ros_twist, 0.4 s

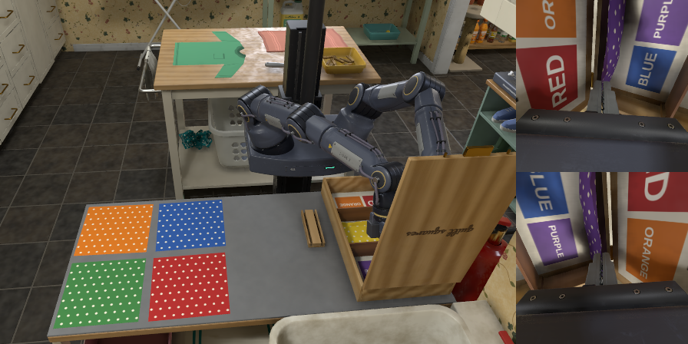R 736 50 104, 42 0 -91, 91 0 42, 2. L 736 174 104, 42 0 -91, -91 0 -42, 2. Base. Camera 1398 -355 946, -78 10 -62, 11 99 2

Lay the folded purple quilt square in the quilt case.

right_twist: {linear: {x: -0.012, y: -0.004, z: -0.002}, angular: {x: -0.01, y: 0.03, z: 0.00}}
right_gripper: {position: 0.000}
left_twist: {linear: {x: -0.014, y: -0.005, z: -0.005}, angular: {x: 0.00, y: 0.00, z: 0.00}}
left_gripper: {position: 0.000}
cmd_vel: {linear: {x: 0.000, y: 0.000}, angular: {z: 0.000}}
